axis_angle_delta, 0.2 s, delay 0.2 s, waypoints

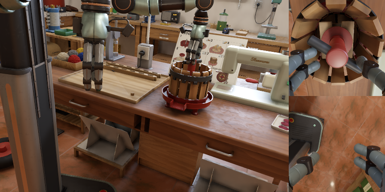R 247 -268 279, 0 -10 -100, 29 -95 9, 54, tips 0 -36 145, 12 35 147, -12 35 147. L 508 257 223, 0 0 -100, 38 93 0, 59, tips 0 39 145, 12 -39 147, -12 -35 146. Base. Camera 425 -751 470, -11 91 -41, 99 15 8

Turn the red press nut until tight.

right position: 0.0 -0.1 0.0; rotation: 0.99 0.15 0.01 0.7; gripper: 5.4; thumb: 0.0 0.0 0.0; index: 0.0 0.0 0.0; middle: 0.0 0.0 0.0
left position: -1.0 0.0 4.1; rotation: 0.00 0.01 1.00 8.0; gripper: 10.9; thumb: 0.0 2.3 0.0; index: 0.0 -2.4 0.0; middle: 0.0 -2.9 0.0
base: 0.0 0.0 0.0
